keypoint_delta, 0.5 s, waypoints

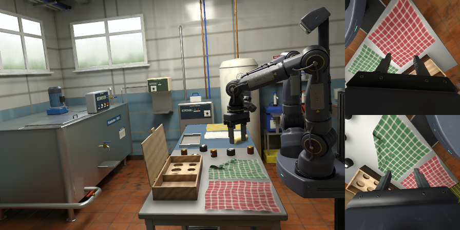R 332 320 1477, 1 100 0, 63 0 -78, 57. L 260 311 1187, 0 100 0, -86 0 -51, 57. Base. Camera 1433, -1 15 99, 100 8 0

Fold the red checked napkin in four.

R479587428495500474506500526 L487592446504499527496499470 B500500500
